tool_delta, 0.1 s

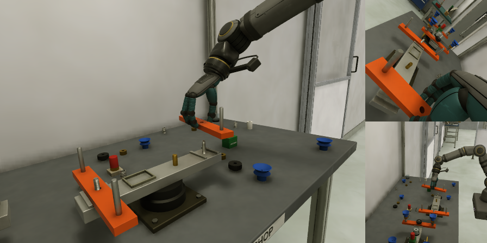R 38 119 480, 0 100 1, -91 0 -42, 25, tips 13 19 104, 17 56 105, 3 57 105. Base. Camera 247, -1 23 97, 100 6 0

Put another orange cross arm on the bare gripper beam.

R536517500499501476485t501513497i500492498m500496499 B500500500
